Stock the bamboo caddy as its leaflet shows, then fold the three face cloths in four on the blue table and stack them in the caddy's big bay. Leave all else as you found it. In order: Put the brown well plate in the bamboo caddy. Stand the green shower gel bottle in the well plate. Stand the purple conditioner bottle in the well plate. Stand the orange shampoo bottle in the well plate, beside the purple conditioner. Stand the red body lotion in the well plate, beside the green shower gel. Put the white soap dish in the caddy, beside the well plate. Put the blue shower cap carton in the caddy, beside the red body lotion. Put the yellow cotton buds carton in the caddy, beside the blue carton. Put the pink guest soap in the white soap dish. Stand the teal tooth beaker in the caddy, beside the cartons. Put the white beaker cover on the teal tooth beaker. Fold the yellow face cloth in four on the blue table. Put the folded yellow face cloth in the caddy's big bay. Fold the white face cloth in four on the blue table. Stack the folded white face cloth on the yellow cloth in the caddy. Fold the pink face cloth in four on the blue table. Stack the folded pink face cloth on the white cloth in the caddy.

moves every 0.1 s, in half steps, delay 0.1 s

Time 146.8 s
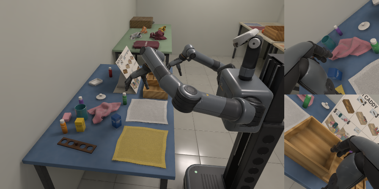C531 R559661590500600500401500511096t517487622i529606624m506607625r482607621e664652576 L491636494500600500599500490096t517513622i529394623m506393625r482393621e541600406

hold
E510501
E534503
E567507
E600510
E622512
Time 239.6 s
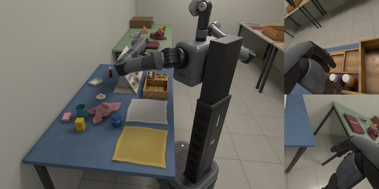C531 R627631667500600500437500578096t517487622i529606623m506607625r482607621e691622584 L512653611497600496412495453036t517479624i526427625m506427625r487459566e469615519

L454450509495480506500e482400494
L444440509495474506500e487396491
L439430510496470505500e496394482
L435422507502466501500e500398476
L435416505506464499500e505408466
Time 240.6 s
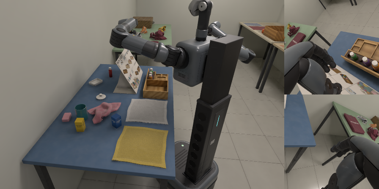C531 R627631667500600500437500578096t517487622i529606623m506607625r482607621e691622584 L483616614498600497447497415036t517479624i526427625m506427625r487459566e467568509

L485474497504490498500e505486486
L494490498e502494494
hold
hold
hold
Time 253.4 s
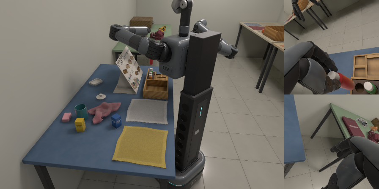C531 R606631692500600500437500578096t517487622i529606623m506607625r482607621e671622609 L519644653500600499411499455015t517471624i525440625m506440626r486458556e457576568

L502558497t501484495i499508497m500510496e501524508
L500544497t501482494m500510495
L500532497t501486496i500506497m500508496r500499500
L498516499i500506498
Lm500508497
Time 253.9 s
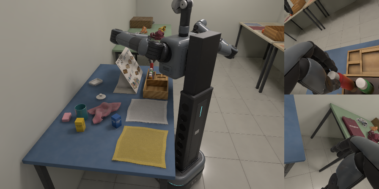C531 R606631692500600500437500578096t517487622i529606623m506607625r482607621e671622609 L520658652500600499410500457014t517471624i525440624m506441625r486457556e458582570

L500500500502500501500
hold
hold
L498504499
L498510499503500500500
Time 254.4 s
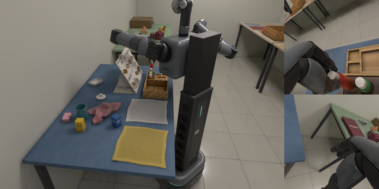C531 R606631692500600500437500578096t517487622i529606623m506607625r482607621e671622609 L520659652500600500410500457015t517471624i525440624m506440626r486457556e458582570

L500514497506500499500
L501516498
L500518500
L500520500
L500520500
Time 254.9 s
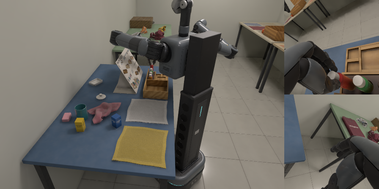C531 R606631692500600500437500578096t517487622i529606623m506607625r482607621e671622609 L520664652500600502410501457015t517471624i525440625m506440626r486457556e457585570

L500522500
L500520500
L500518500e504502505
L500516500
L500514500
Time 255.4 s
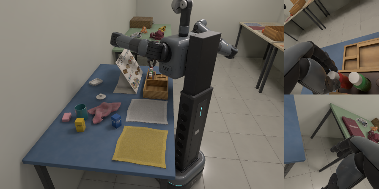C531 R606631692500600500437500578096t517487622i529606623m506607625r482607621e671622609 L520669652500600502410501457015t517471624i525440625m506440626r486457556e458587571

L498512499
L498510499
hold
L501502498
hold
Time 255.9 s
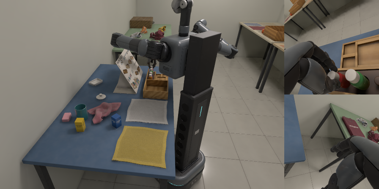C531 R606631692500600500437500578096t517487622i529606623m506607625r482607621e671622609 L520672652500600502410501457015t517471624i525440624m506440626r486457556e458588572

hold
Lt501490497i500505498m500507497
Lt500497499i500502499m500502499
Lt500501500i500499500m500499500
Lt500501500i500498500m500498500
Lt500501500i500498500m500498500
Lt500502500i500498500m500498500
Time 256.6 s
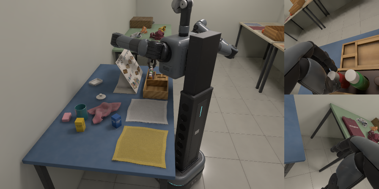C531 R606631692500600500437500578096t517487622i529606623m506607625r482607621e671622609 L520672652500600502410501457018t517473624i525438624m506438626r486457556e458588572

Lt500505500i501494500m500493500r500501502
Lt500508500i501490500m500488499r500501505
L500500500t500505500i501492500m500491499r500501505
Lt500502500r500501505
Lr500501505
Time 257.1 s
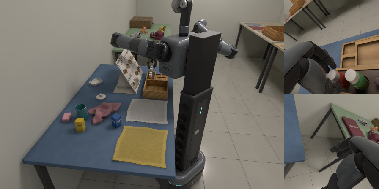C531 R606631692500600500437500578096t517487622i529606623m506607625r482607621e671622609 L520672652500600502410501457035t517480624i526429624m506428625r487458561e458588572

Lr500501504
Lr500501503
hold
hold
hold
L500484500t500499500m500501500
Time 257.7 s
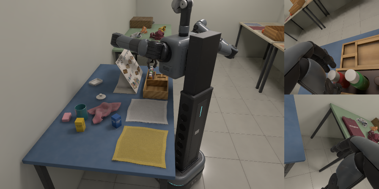C531 R606631692500600500437500578096t517487622i529606623m506607625r482607621e671622609 L520672652500600502410501457036t517480624i526427624m506427625r487460566e458588572

L500468500t500494499i500502500m500503499
L500450500t500497500m500502500
L500438500500498500500t500496500i500501500m500502500e497464490
L496426499500490500500t501491498i500504499m500505499r500500498e498448486
L490416500500480500500t500499500i500501500m500501500r500500501
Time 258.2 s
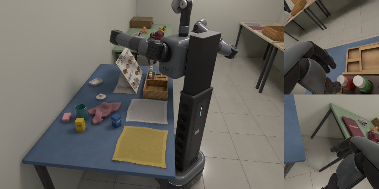C531 R606631692500600500437500578096t517487622i529606623m506607625r482607621e671622609 L520658652500600503411501454027t517473623i526430624m506431624r487460566e457580569

L482414501500474500500t500503500r500500501
L473414500500472500500t499505501
L464416501498472499500e495446462
L459418502498474499500e498450462
L454422501500474500500
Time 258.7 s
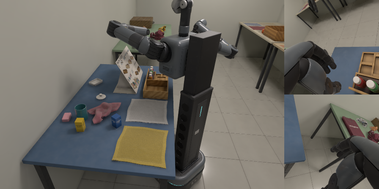C531 R606631692500600500437500578096t517487622i529606623m506607625r482607621e671622609 L513637652500600502424501435029t517476623i526430624m506430624r487460567e456568561

L449426502500474500500
L443430500499474502500
L437434501497472500500
L432444502498470499500e502472464
L427454501500468500500
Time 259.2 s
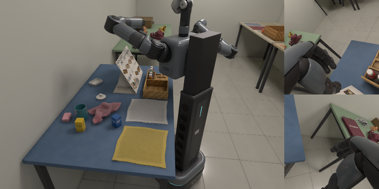C531 R606631692500600500437500578096t517487622i529606623m506607625r482607621e671622609 L498618653499600502444501417029t517476623i526430624m506430624r487460567e455559550

L428472497500466500500
L428490494502466501500
L425498487502466501500
L421502479502466501500
L418504473502466501500e496492455
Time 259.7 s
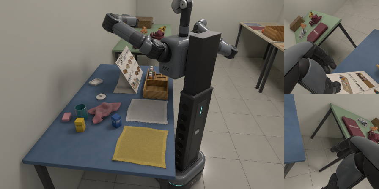C531 R606631692500600500437500578096t517487622i529606623m506607625r482607621e671622609 L477613651499600502473502404029t517476623i526430624m506430624r487460567e454555541

L418504467502468501500e497494453
L417502464502468501500e495502452
L417504462502468501500e494506454
L417506462500470500500e496506458
L415508463500470500500
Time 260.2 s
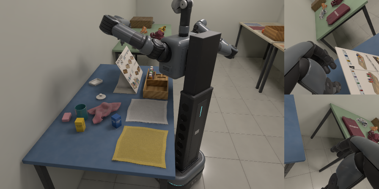C531 R606631692500600500437500578096t517487622i529606623m506607625r482607621e671622609 L455614642498600504503504400029t517476623i526430624m506430624r487460567e452555528

L416508466502468501500
L418508467502466501500
L418512470502468501500
L419518476502470501500
L418528477502470501500e497508490
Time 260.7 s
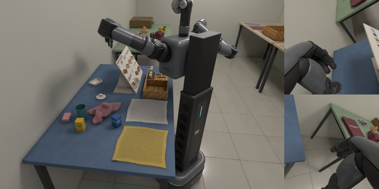C531 R606631692500600500437499578096t517487622i529606623m506607625r482607621e671622609 L432616633496600504532505406029t517476623i526430624m506430624r487460567e451558519

L419536478503472502500e497508498
L423542481503474502500
L425548480502474501500
L430554481502476501500
L433560483503474502500
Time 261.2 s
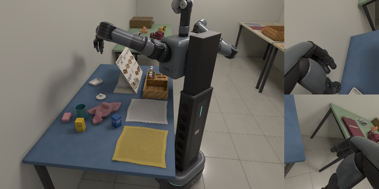C531 R606631692500600500437499578096t517487622i529606623m506607625r482607621e671622609 L411627627495600505555507417029t517476623i526430624m506430624r487460567e450562518

L439566485504474501500
L446570486504472501500
L459578488503472502500
L471584492503474502500e488532526
L482586494502480501500
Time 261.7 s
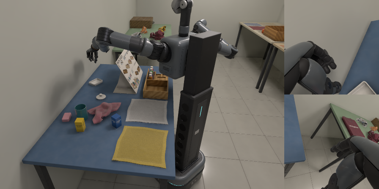C531 R606631692500600501437499578096t517487622i529606623m506607625r482607621e671622609 L396647623492600506574510434029t517476623i526430624m506430624r487460567e446570522

L490586497502488501500
L495580496500492500500
L497570498500494500500
L498556499502496501500
L501544498502496501500
